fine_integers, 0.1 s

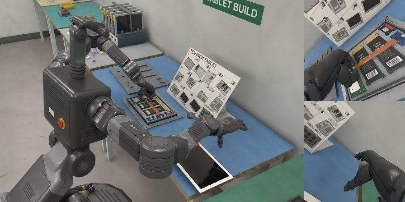R 475 -480 105, 41 -8 -91, 91 -4 42, 96, tips 15 -12 123, 21 106 124, 4 106 125, -13 107 122, -28 104 102. L 457 59 16, -13 4 -99, -96 22 14, 3, tips 17 -33 106, 18 -59 108, 7 -44 66, -10 -42 59, -21 -40 53. Base. Camera -371 -975 878, 54 64 -55, 77 -64 1
47467,-47999,10526,20103,18996,3522,9600,1495,-1206,12306,2111,10565,12424,395,10633,12532,-1254,10669,12162,-2812,10438,10222,45748,5941,1604,19028,-23981,-1771,345,1745,-3310,10631,1817,-5887,10812,653,-4423,6612,-964,-4166,5892,-2138,-4047,5322,0,0,0

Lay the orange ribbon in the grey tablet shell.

47472,-48012,10518,20101,18995,3516,9600,1492,-1200,12307,2112,10562,12425,393,10631,12533,-1256,10666,12164,-2812,10435,10223,45737,5931,1600,19024,-23988,-1763,113,1745,-3410,10631,1817,-5787,10812,649,-4425,6688,-983,-4193,5969,-2071,-4050,5394,4,3,0
